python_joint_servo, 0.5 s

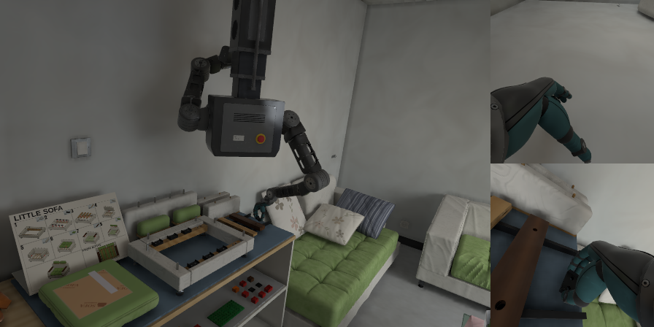R joints -37 23 -10 106 9 -29 6, 274 -247 49, -1 0 -100, 97 24 -1, 40, tips 16 21 124, 24 76 125, 6 76 125, -10 42 56. L joints 133 -8 -84 68 57 -89 19, 530 -138 911, 67 51 -54, -71 65 -27, 96, tips 15 12 123, 21 -106 124, 4 -106 125, -13 -107 122. Torso joints 584. Base. Camera -1442 463 864, 92 -31 -25, -30 -95 9
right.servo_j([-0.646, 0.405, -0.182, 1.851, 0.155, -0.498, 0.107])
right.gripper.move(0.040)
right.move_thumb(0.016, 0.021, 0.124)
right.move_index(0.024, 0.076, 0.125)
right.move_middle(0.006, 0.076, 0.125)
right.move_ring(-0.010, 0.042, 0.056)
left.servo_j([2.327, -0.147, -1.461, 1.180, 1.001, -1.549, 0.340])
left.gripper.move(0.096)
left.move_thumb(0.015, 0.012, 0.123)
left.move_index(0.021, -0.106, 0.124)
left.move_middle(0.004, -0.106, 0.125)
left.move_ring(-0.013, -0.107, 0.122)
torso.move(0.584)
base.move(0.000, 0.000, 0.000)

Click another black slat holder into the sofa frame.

right.servo_j([-0.676, 0.545, -0.330, 2.040, 0.192, -0.580, 0.002])
right.gripper.move(0.025)
right.move_thumb(0.017, 0.049, 0.115)
right.move_index(0.022, 0.061, 0.123)
right.move_middle(0.006, 0.063, 0.121)
